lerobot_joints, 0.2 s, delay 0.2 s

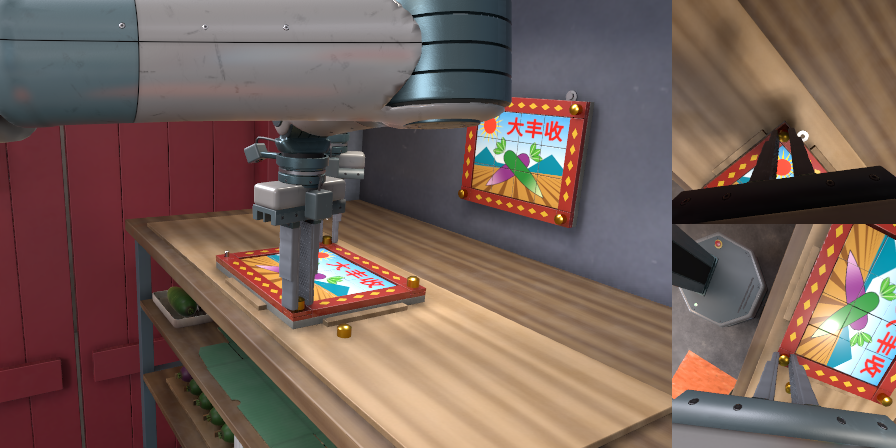R joints 94 27 -102 117 -91 79 -20, 508 -75 49, 0 1 -100, 95 32 0, 18. L joints 100 30 -113 82 101 -74 112, 697 208 50, 0 0 -100, 89 -45 0, 18. Torso joints 633. Base. Camera 190 -778 350, 46 86 -24, 89 -46 4
{"right_j1.pos": 94.4, "right_j2.pos": 27.4, "right_j3.pos": -101.7, "right_j4.pos": 116.7, "right_j5.pos": -91.1, "right_j6.pos": 79.3, "right_j7.pos": -19.6, "right_grip.pos": 14, "left_j1.pos": 99.7, "left_j2.pos": 30.3, "left_j3.pos": -112.8, "left_j4.pos": 82.3, "left_j5.pos": 100.8, "left_j6.pos": -73.5, "left_j7.pos": 112.1, "left_grip.pos": 14, "t1.pos": 633.0, "forward.pos": 0.0, "left.pos": 0.0, "turn_left.pos": 0.0}

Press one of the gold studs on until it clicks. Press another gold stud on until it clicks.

{"right_j1.pos": 94.7, "right_j2.pos": 27.5, "right_j3.pos": -101.4, "right_j4.pos": 116.9, "right_j5.pos": -90.7, "right_j6.pos": 79.5, "right_j7.pos": -19.6, "right_grip.pos": 26, "left_j1.pos": 100.0, "left_j2.pos": 30.3, "left_j3.pos": -112.6, "left_j4.pos": 82.3, "left_j5.pos": 101.0, "left_j6.pos": -73.9, "left_j7.pos": 112.0, "left_grip.pos": 26, "t1.pos": 633.9, "forward.pos": 0.0, "left.pos": 0.0, "turn_left.pos": 0.0}
